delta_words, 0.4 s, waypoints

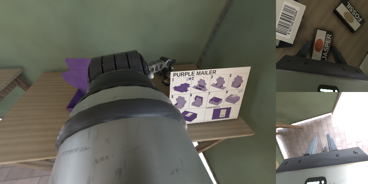R 413 379 -285, 34 94 2, 7 0 -100, 32. L 254 526 623, 41 88 22, 47 0 -88, 70. Base. Head 80 47. Camera 1332, 0 73 68, 100 0 0

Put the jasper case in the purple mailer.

R right 0 L down 7 tipaway 0 B500500500
